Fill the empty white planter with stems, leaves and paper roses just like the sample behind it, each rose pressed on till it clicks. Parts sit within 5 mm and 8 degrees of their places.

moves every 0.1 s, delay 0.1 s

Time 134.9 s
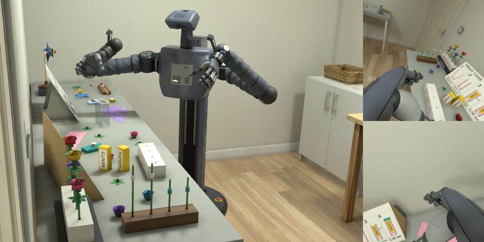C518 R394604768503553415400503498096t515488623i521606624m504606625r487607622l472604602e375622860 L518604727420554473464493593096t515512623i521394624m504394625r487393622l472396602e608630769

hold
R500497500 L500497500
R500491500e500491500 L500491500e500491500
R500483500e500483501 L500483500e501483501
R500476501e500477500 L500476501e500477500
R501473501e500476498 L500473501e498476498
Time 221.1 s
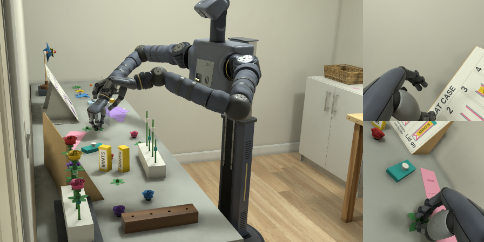C518 R402671768500600500442500419005t515534625i525553626m506557625r490542558l478541553e448597856 L431609640442576473580560499051t515486625i524421626m506420625r490460566l479461559e552609627

R507464459t503508498r500501499
R510467459
R512468458
R515469457
R517470457500498500500
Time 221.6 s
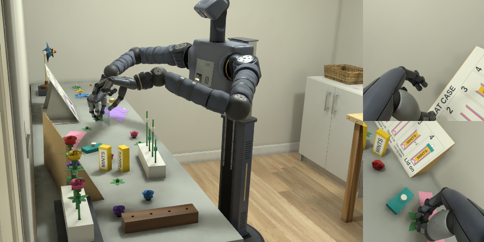C518 R408653747500600500442500419005t515535625i525553626m506556625r490543558l478541553e438600843 L431609640442576473580560499051t515486625i524421626m506420625r490460566l479461559e552609627

R519471458500497500500
R523473459500496500500t501506498i498497499e480500466
R526474459500495500500r500499501e481498465
R528475460500494500500m500497499l501499501e482496462
R530477461500493499500i499496499e484495460
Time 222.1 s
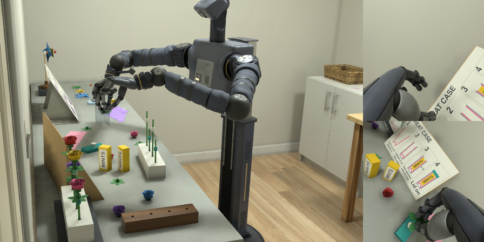C518 R421638725500600500448500415006t515534624i524554626m506556625r490542558l478541553e428600824 L431609640442576473580560499051t515486625i524421626m506420625r490460566l479461559e552609627

R532479462500493499500
R535481464499493500500
R538484466499493500500
R541486467500493500500
R544490469500493500500
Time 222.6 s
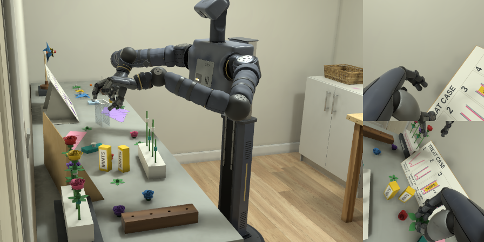C518 R440628706500600500459500409006t515534624i524554626m506557625r490542559l479540554e424597801 L431609640442576473580560499051t515486625i524421626m506420625r490460566l479461559e552609627

R545496472500493500500t501507498i499495498e499495458
R544503477500494500500e501497462
R540509481500495500500
R533517487500496500500i499496499m499496498
R526523491500496500500l500501499
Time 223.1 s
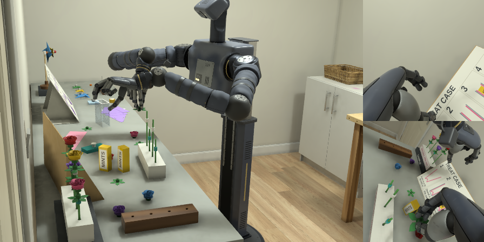C518 R463629694500600500469500405005t515534624i525553626m506557625r490542559l479540554e425598781 L431610640442577473580560499051t515486625i524421626m506420625r490460566l479461559e551609627

R516526495t502508498
R508523498499498499500r500501499
R503514500
R501505501
Ri498495498
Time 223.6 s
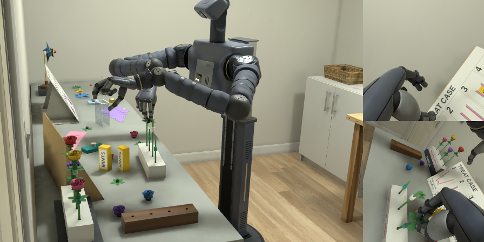C518 R470639692500600500473500404005t515535624i525553626m506556625r490542558l478541553e427604779 L431610640442577473580560499051t515486625i524421626m506420625r490460566l479461559e551609627

hold
R500501500
R499505500499500499500
R499510500499500497500
R499513500499500497500
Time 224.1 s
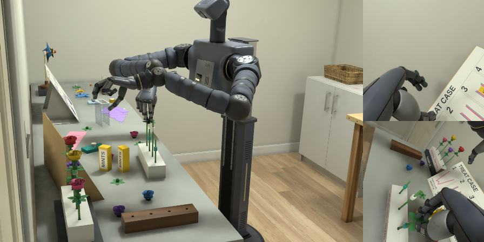C518 R470641692501600499473499404005t515535624i524553626m506556625r490542558l478541553e427606781 L431610640442576473580560499051t515486625i524421626m506420625r490460566l479461559e552609627

R500514500499500498500
R500512500
R500509499
R500506499
R500505500
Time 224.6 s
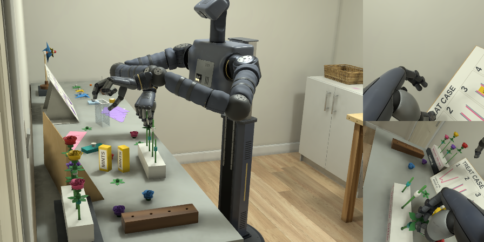C518 R470647692504600498473499404005t515535624i524553626m506556625r490542558l478541553e427610782 L431610640442577473580560499051t515486625i524421626m506420625r490460566l479461559e552609627

R500504501t500508498
R500504501
hold
hold
hold
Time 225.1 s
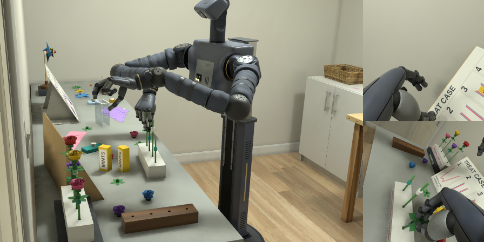C518 R470649692504600498473499404005t514535624i524553626m506556625r490542558l478541553e427611783 L431609640442577473580560499051t515486625i524421626m506420625r490460566l479461559e552609627

R500505500
R500510500
R500513500
R501513500e501504502
R501511500
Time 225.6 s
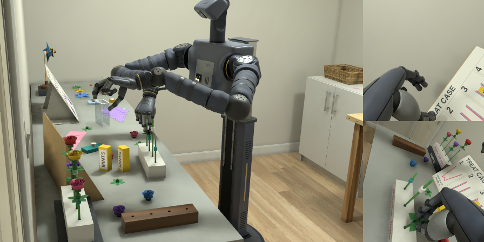C518 R470653692504600498473499404005t514535624i524553626m506556625r490542558l478541553e428613783 L431609640442577473580560499051t515486625i524421626m506420625r490460566l479461559e552609627

R500507500
hold
hold
hold
R500498500t501504499i500498499m500498499 L502511501501499498500t500498500i500501500m500501500
R500496500t500501500i500499500m500499500 L504524501502499496500t501494499i500503499m500503499r500499499l500500499
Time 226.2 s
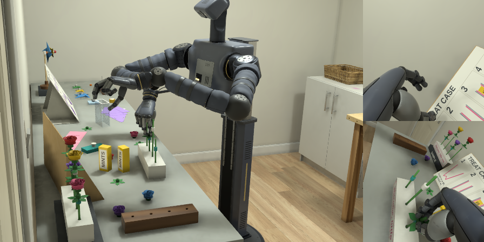C518 R470656692504600498473499404005t514535624i524553626m506556625r490542558l478541553e428613783 L431610640442577473580560499051t515486625i524421626m506420625r490460566l479461559e552610627

R500488500t500498500i500502500m500502500 L506538501504499492500t500496500i500503500m500504500r500499500l500501500e506506500
R500478500t500497500i500503500m500503500 L508546500506499488500t500497500m500502500l500501500
R499467501498499500500t500496500i500504500m500504500 L509550500507498485500t500494499i500504500m500503500r500500498l500500498
R496461503496499501500t500493500i499511500m500508500r500500502l500500501 L508550501507498484500t500499500i500501500m500501500r500501500l500499500
R488461507494499503500t501486500i500517500m500515500 L507548502508499484500t500495499i500503499m500503499r500500499l500499499
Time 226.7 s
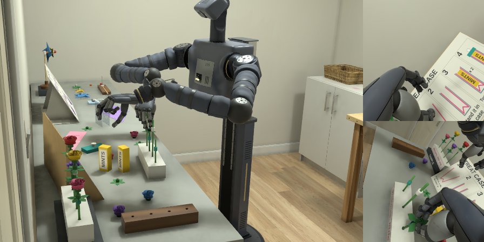C518 R469644692504600496474497404013t514530625i524557626m506560625r490542558l478541553e426607784 L435633640459589480590543507039t515479624i524425625m506425625r490459565l479461558e553613628

R479465513493498504500t501490500i499516499r500497504l501497503 L506547501508498483500t500502500i500500501m500501500r500500501l500500501
R470471519491497506500m501508500r500498504l501498504 L506549501507498483500i500500501
R462478525489497509500r500498504l500499502e500490555 L506549501507498484500i500499500e489505505
R459486530489497511500i500501500r500500502l500500502 L507551501507498485500
R459492533489497512500r500500502l500500502 L506548501506499487500
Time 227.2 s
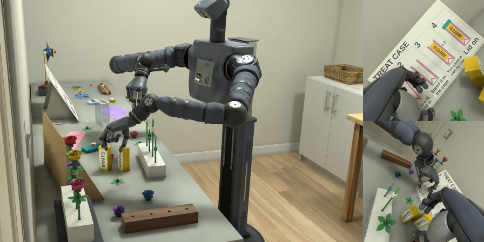C518 R454629700493598479479478405040t515519625i523575625m506574625r490540563l479539557e425601807 L440660641488599494598513515040t515480624i524426625m506426625r490460566l478461559e548617631

R460499534490497514500r500500502 L505541501504499490500
R461503535492497516500l500500502 L503529500502499494500
R463506536494498517500 L502514499501500498500
R464508537495498517500 L501504500
R466510538498498517500
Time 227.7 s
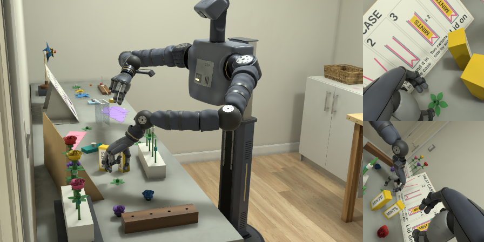C518 R431629717469588463493459409040t515519625i523575625m507574625r490540566l478539559e436601839 L442676642500600500599500516040t515481624i524425625m506426625r490460566l478461559e545621633

R467512539500499516500
R468514539503499514500
R468516540506499511500
R470516540510499506500 L500500500
R471516541513500500500
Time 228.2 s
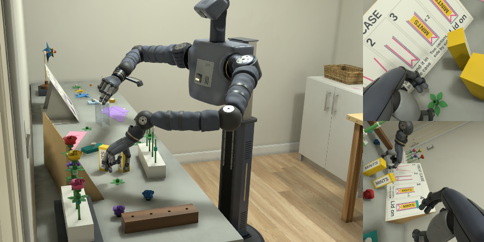C518 R411636738449578465506463407040t515519625i523575625m507574625r490540566l478539559e448594856 L442676642500600500599500516040t515481624i524425625m506426625r490460566l478461559e545621633

R472516539514499496500
R474517538513498494500
R476518540513498491500
R477519542513497488500
R478520543511497487500
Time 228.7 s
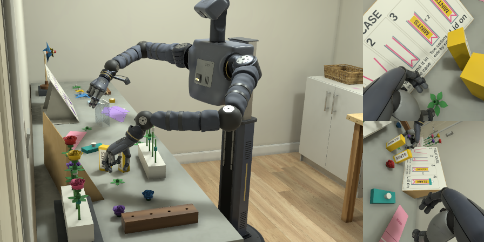C518 R398644758455588483506483402040t515519625i523575625m507574625r490540566l478539559e451592859 L442676642500600500599500516040t515481624i524425625m506426625r490460566l478461559e545621633

R479521543509496486500
R481522543508496485500
R483523543506496485500
R484526544505497486500e489504491
R486528544503497486500
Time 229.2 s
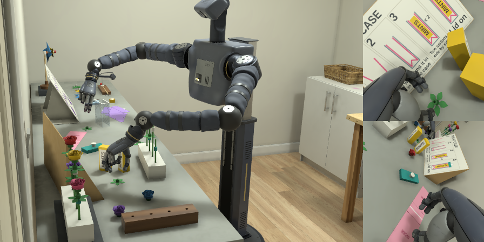C518 R386658783483598497511499401040t515519625i523575625m507574625r490540566l478539559e448594856 L442676642500600500599500516040t515481624i524425625m506426625r490460566l478461559e545621633

R488529543502497488500
R491532541501497490500
R494530531501498495500
R497525519501499498500
R499515509
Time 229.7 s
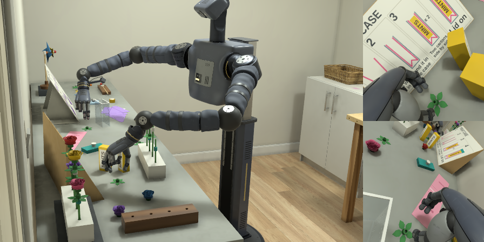C518 R381674803500600499516499401040t515519625i523575625m507574625r490540566l478539559e443599850 L442676642500600500599500516040t515481624i524425625m506426625r490460566l478461559e545621633

hold
hold
hold
hold
L500508500t500495500i500504500m500505500
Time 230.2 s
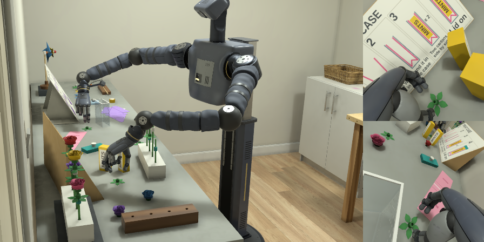C518 R381676804500600500516500401040t515519625i523575625m507574625r490540566l478539559e443600849 L442676642500600500599500516040t515481624i524425625m506426625r490460566l478461559e545621633

L500516500
L500521500i500504500m500505500
L500519500t500497500i500504500m500505500
L500515500t500497500i500504500m500505500
L500509500t500497500i500504500m500505500
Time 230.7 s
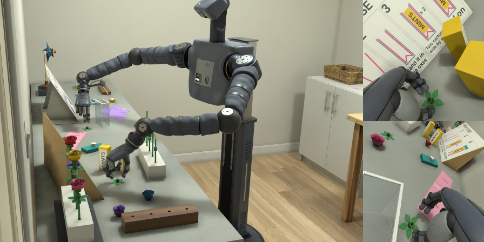C518 R381676804500600500516500401040t515519625i523575625m507574625r490540566l478539559e443600849 L442684642500600500599500516028t515475624i524431625m506433625r490460566l478461559e545625635

Lt500497500i500504500m500505500
R500500500 Lt500497500i500504500m500505500
L500500500t500496500i500504500m500505500
Li500504500m500505500
Lt499496500i500504500m500505500
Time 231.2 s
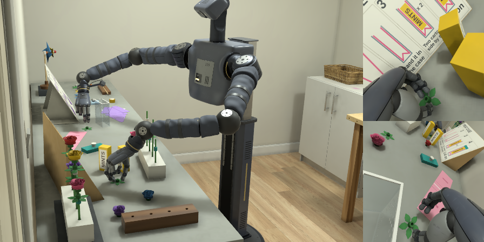C518 R381676804500600500516500401040t515519625i523575625m507574625r490540566l478539559e443600849 L442686642500600500599500516016t516470624i524437625m506441625r490460566l478461559e545625636

Lt499496500i500504500m500505500
Lt500496500i500505500m500505500
Lt500501500i500505500m500501500
Lt500501500i500505500
Li500505500m500499499
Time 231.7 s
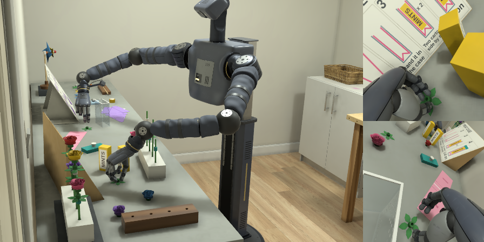C518 R381676804500600500516500401040t515519625i523575625m507574625r490540566l478539559e443600849 L442686642500600500599500516009t515468625i524443625m506446626r490460566l478461559e545625636

Lt500498500i500503500m500501500
Lt501493498i499501499m500504499r500500499
L501499500m500503499r500500497l501499498
L501490500t501493499i499502499m500503499
L500478500t500495499m500503499r500500497l501500497
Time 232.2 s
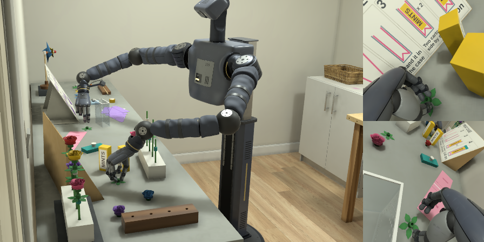C518 R381676804500600500516500401040t515519625i523575625m507574625r490540566l478539559e443600849 L442686642500600500599500516007t515467624i524445626m506446626r490460565l479461559e545625636

L499463500t500494499i499504499m500504499l500500498e500482491
L501454501r500499498l500500498e500478490
L505453502e503479490
L509456504r499499498l500499499
L517457507
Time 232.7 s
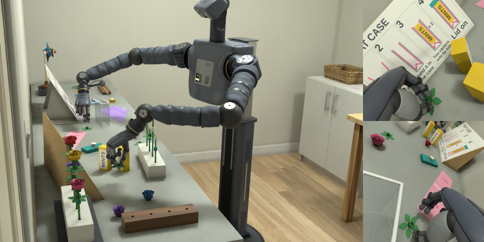C518 R381676804500600500516500401040t515519625i523575625m507574625r490540566l478539559e443600849 L443665643500600500599500516007t516468625i524445626m507447626r491459561l479460555e547615630

L524458511
L531462514
L535466516t500492498m499503498l500500499
L538471517m499504498r500499499
L540476518i499504499r500499498
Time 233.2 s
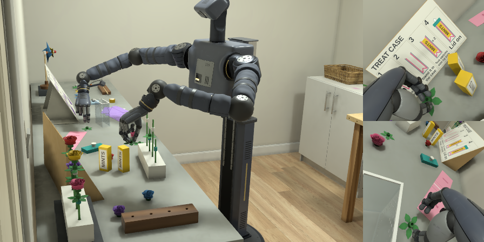C518 R381676804500600500516500401040t515519625i523575625m507574625r490540566l478539559e443600849 L456646649499600499599501516007t516467625i524445626m506447626r490459560l478459554e556609626

L541482519i499505498l501500499e527487493
L540488518t499492498
L531498514
L519505509501500499500
L508506504t500493498i500503499m500503499
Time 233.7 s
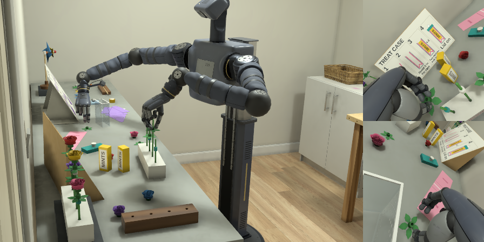C518 R381676804500600500516500401040t515519625i523575625m507574625r490540566l478539559e443600849 L477638660499600499599501516006t515467625i524446625m506447626r490458558l479459553e571604624

Lt500494498i500502499m500502499
Lr500500501
Ll500500501
L500501500m500503498
L499505500499500498500
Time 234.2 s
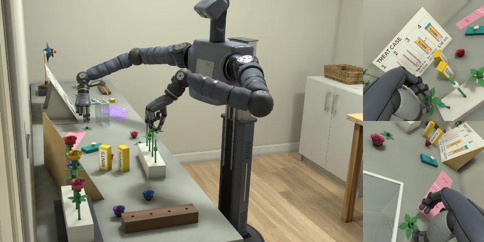C518 R381676804500600500516500401040t515519625i523575625m507574625r490540566l478539559e443600849 L478639660500600500599500516006t515467624i524445625m506447626r490458559l478459553e571604624

L498511499498500497500
L498514499498500497500
L499514500498500498500
L500511500
L500508499
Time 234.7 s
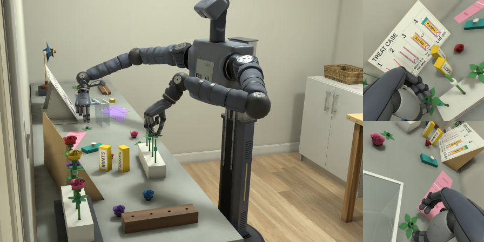C518 R381676804500600500516500401040t515519625i523575625m507574625r490540566l478539559e443600849 L477645660504600497599496516006t515467624i524445625m506447625r490458559l478459554e568607624

L500507500
L500506500
L500504500
L500503500
L500502500
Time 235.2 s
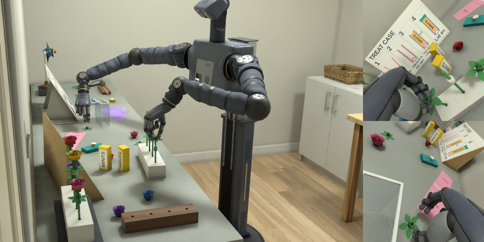C518 R381676804500600500516500401040t515519625i523575625m507574625r490540566l478539559e443600849 L477648660504600497599496516006t515467624i524445625m506447625r490458559l478459554e569608625

hold
hold
hold
L501505500
L501511500
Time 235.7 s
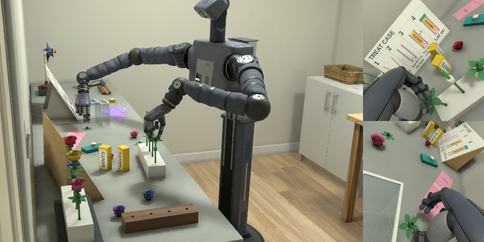C518 R381676804500600500516500401040t515519625i523575625m507574625r490540566l478539559e443600849 L477649660504600497599496516006t515467624i524445625m506447625r490458559l478459554e569609625

L501514500
L500513500
L500510500
L500507500
hold
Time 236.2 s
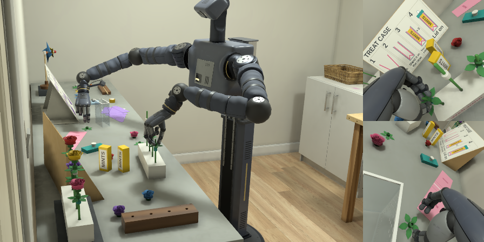C518 R381676804500600500516500401040t515519625i523575625m507574625r490540566l478539559e443600849 L477655660504600497599496516006t515467624i524445625m506447625r490458559l478459554e570611625

hold
Lt501494499i499503499r500501501
hold
R500501500t500505500i500496500m500496500 Lt501495499m500502499
R500508501t500506500i500495500m500495500 L500498500t500498500i500501500m500501500r500499499
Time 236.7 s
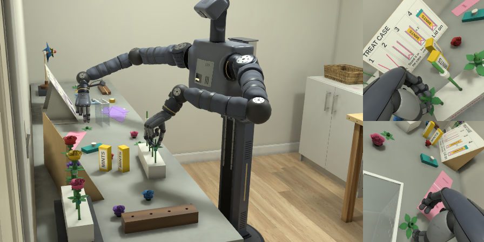C518 R381676804500600500516500401040t515519625i523575625m507574625r490540566l478539559e443600849 L477656660504600497599496516006t515467625i524445625m506447625r490459560l478459554e570611626

R500516502t500506500i500495500m500495500 L500496500t499501500i500499500m500499500
R500520502t500505500i500495500m500495500 L500488500t499502500i500498500m500498500
R499519501t500505500i500495500m500495500 L500479500t500503500i500496500m500496500
R500514501t500505500i500495500m500495500 L500473498499499501500t500504499i500495500m500495500
R500509500t500505500i500495500m500495500 L501472494498499504500t500511500i500487500m500485500r500500502l500501502
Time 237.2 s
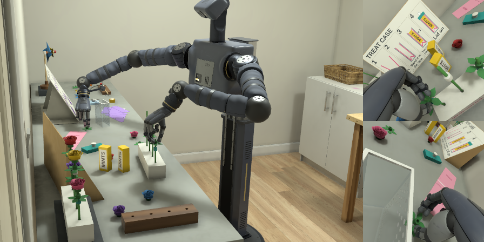C518 R380685805500600500516500401023t515528625i523566625m507566625r490540566l478539559e441604846 L477649660504600497599497516013t515470625i524442625m506444626r490458559l478459554e569608625

Rt500505500i500495500m500495500 L501474486496498509500t500518500i500480500m500478500r500500503l500501504
Rt500505500i500495500m500495500 L500477479493497512500t500513500i500483500r500502506e521489497
Rt500505500i500495500m500495500 L500482475492496514500t500506500r500502504l501501503
Rt500506500i500495500m500495500 L500486475492496515500r500501503l501500502
Rt500502500i500494500m500495500 L500490474492496516500
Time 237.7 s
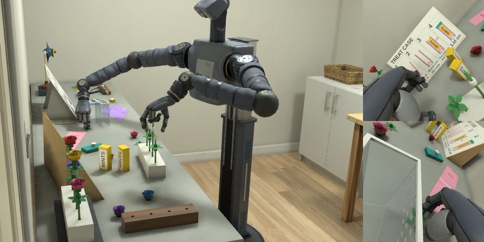C518 R380686805500600500516500401009t515535625i524559626m507559625r490540566l478539559e441604846 L477637650485598485596518521050t515486625i524421625m506421626r490460565l479461558e580604624

Rt500504498i500498499m500499499 L499491474491496516500r500500501l500500501
Rt501509497i499497498m499498498r500501498l501500498 L500493474491496516500
Rr500500497 L499494473491496516500
Ri499496499m500496499r500500497l501500497 L499497470492496515500
Rm500496499r500500497 L499500470493496513500
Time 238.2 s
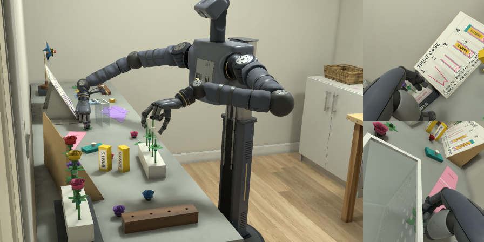C518 R380686805500600500516500401006t515537624i524558625m506558625r490540564l479539558e441604846 L476632636463587469587545522050t515486625i524421625m506421626r490460566l478461559e591604626

Rr500500497l500500498 L499506476494497510500
Rr500500497l500500498 L499509484495499507500
L499507492
Rr500501498l500501498
L500501500500499501500
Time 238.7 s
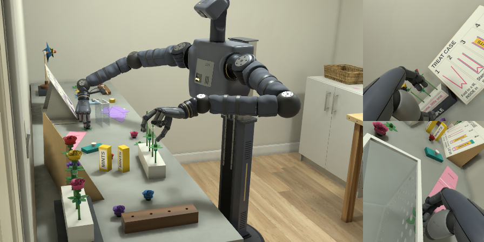C518 R380686805500600500516500401006t515537625i524558626m506557625r490540560l479539554e441604846 L475634625451577459578560520050t515486625i524421625m506421626r490460566l478461559e596606628

hold
Rr499501499l500501499 L500500500500500500500
hold
hold
R501489499
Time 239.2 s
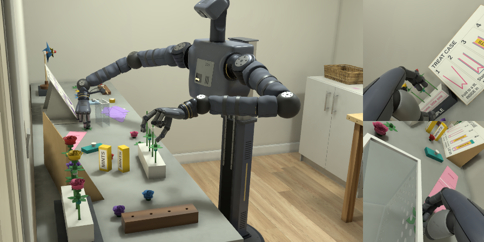C518 R380686805500600500516500401006t515537625i524558626m506557625r490541558l478541553e441604846 L475635625451577459577560520050t515486625i524421625m506421626r490460566l478461559e596606628

R503477496
R509467487
R516464476500501500500
R522464468
R525466463500501500500
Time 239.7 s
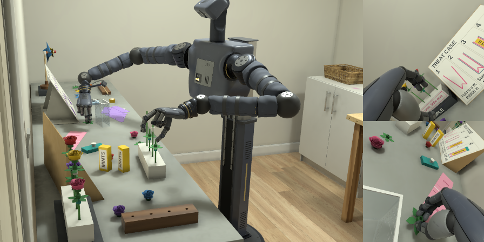C518 R385672798500600500515500401006t515537625i524558626m506557625r490541558l478541553e446597853 L475634625451577459577560520050t515486625i524421625m506421626r490460566l478461559e596606628

R526469460500502500500
R527471459
R528473458499501499500
R528474458499502499500
R528475458e495496497
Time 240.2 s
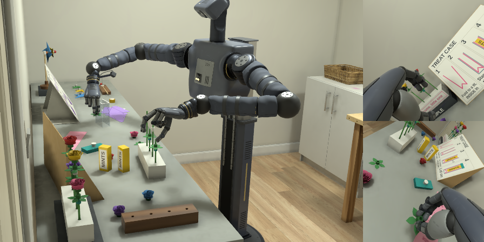C518 R401656777500600500513500401006t515537625i524558626m506557625r490541558l478541553e448593856 L475635625451577459577560520050t515486625i524421625m506421626r490460566l478461559e596606628

R528476457500502500500e492497493
R529477456500502500500e489498490
R529479456499502500500
R529479456499502499500
R529479456500502499500
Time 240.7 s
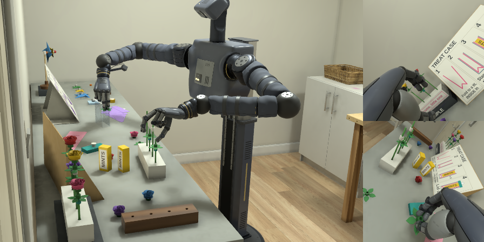C518 R417644754499600500509500400006t515537625i524558626m506557625r490541558l478541553e442592850 L475635625451577459577560520050t515486625i524421625m506421626r490460566l478461559e596606628

R529480456500502500500
R529481455499502500500
R530481455499502499500t500508498i499495498r500501499e477494465
R530482455500502499500
R530483455500502500500
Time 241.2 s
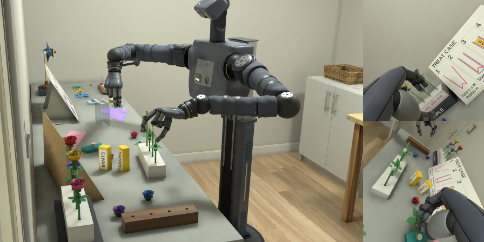C518 R434633731500600500506500400006t515536625i524558626m506557625r490542558l478541553e431591832 L475635625451577459577560520050t515486625i524421625m506421626r490460566l478461559e596607628

R530484455500502500500
R530484455500502500500
R530485455499502500500
R531486454499502500500
R531487454500502500500e494487443
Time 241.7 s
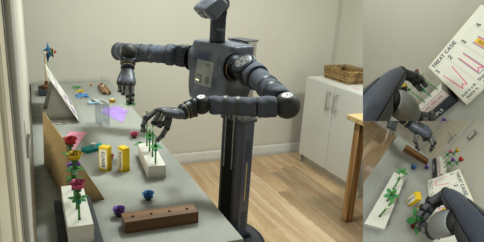C518 R449625710500600500503500400006t515536625i524558625m506557625r490542557l478541553e424588810 L475634625451577459577560520050t515486625i524421625m506421626r490460566l478461559e596607628

R531489453500502500500e499485441
R531492454
R530496455499501500500
R528500458
R521508469499501500500
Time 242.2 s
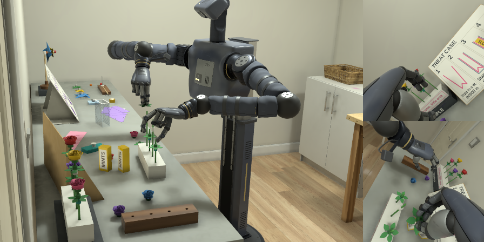C518 R469620683500600500500500400006t515536625i524558625m506557625r490542557l478541553e427582774 L475635625451577459577560520050t515486625i524421625m506421626r490460566l478461559e596606628

R513513482
R505510493
R501503499500500500500
hold
hold
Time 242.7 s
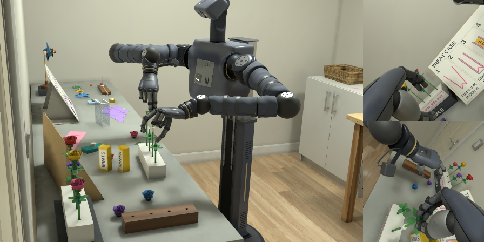C518 R474624676500600500499500400006t515536625i524558625m506557625r490542557l478541553e429584768 L475634625451577459577560520050t515486625i524421625m506421626r490460566l478461559e596606628

R501505502
R501511504
R500514504e499503503
R500514503e499503503
R501511501e500505501 Le500496499
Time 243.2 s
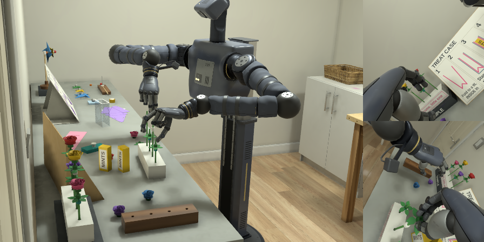C518 R474629677500600500499500400006t515536625i524558625m506557625r490542557l478541553e428585769 L475635625451577459577560520050t515486625i524421625m506421626r490460566l478461559e596607628

R501509500
R500507500
R500506501
R500504500
R500503500
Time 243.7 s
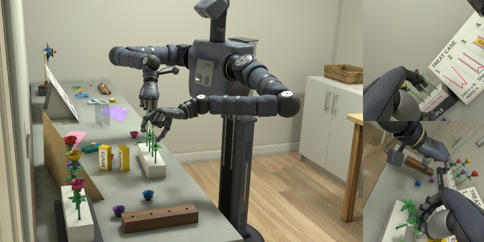C518 R474633678500600500499500400006t515536625i524558625m506557625r490542557l478541553e428587769 L475635625451577459577560520050t515486625i524421625m506421626r490460566l478461559e596605628

R500502500
hold
hold
hold
R500505500
R500510500t502508497
